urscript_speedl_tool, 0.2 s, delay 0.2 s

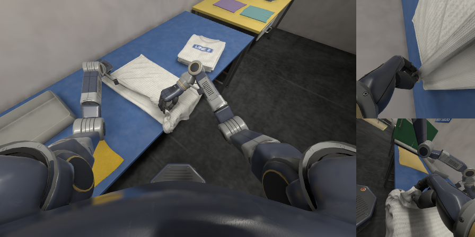R -56 524 326, -23 94 -27, -87 -32 -37, 0, tips 17 46 121, 22 62 127, 4 60 127, -13 52 122, -28 54 110. L -472 549 618, -60 76 24, -33 4 -94, 0, tips 15 -50 120, 20 -60 126, 3 -55 124, -13 -51 122, -27 -53 109. Base. Head 0 62. Camera 602, 0 88 47, 100 0 0

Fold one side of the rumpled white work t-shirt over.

speedl(in_tool([0.043, 0.083, -0.002, 0.20, -0.10, 0.02]), a=5) # right
rq_move(255) # right
set_thumb([0.002, 0.005, -0.004]) # right
set_index([0.000, 0.000, 0.000]) # right
set_middle([0.000, 0.000, 0.000]) # right
set_ring([0.000, 0.000, 0.000]) # right
set_little([0.000, 0.000, 0.000]) # right
speedl(in_tool([-0.027, 0.042, -0.005, 0.08, 0.03, -0.14]), a=5) # left
rq_move(255) # left
set_thumb([0.000, 0.000, 0.000]) # left
set_index([0.000, 0.000, 0.000]) # left
set_middle([0.000, 0.000, 0.000]) # left
set_ring([0.000, 0.000, 0.000]) # left
set_little([0.000, 0.000, 0.000]) # left
set_base([0.000, 0.000, 0.00])
set_head([0.00, 0.00])
